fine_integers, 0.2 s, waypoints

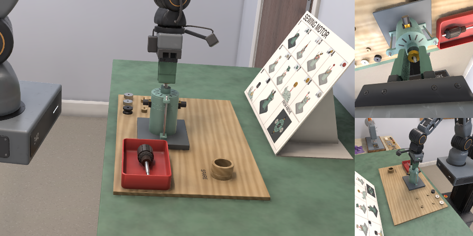R 447 99 961, 3 -17 -99, 13 -98 17, 21. Base. Camera 505 -1205 1409, -2 92 -39, 99 5 8
44678,9922,96051,29664,1946,212,2093,0,0,0

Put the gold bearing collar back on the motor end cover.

44689,9723,95651,30371,1991,139,1413,26,1,-4
